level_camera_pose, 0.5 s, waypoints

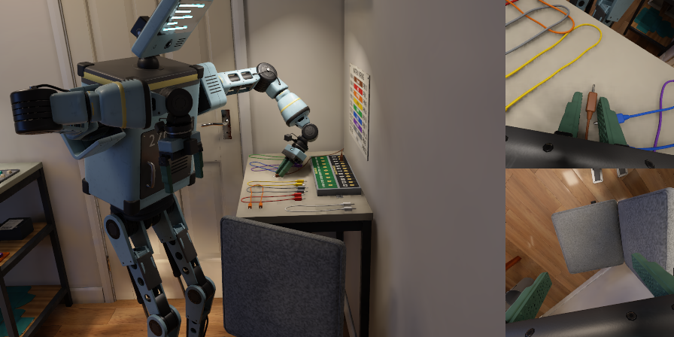R -201 391 1096, 0 100 0, 53 0 85, 110. L 77 621 1769, -64 72 -26, -37 0 93, 22. Base. Camera 637, -2 32 95, 100 6 0
R450598524500600500553500585110 L519655692436572474463500593022 B500500500

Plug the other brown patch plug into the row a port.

L519655692436572474463500593000
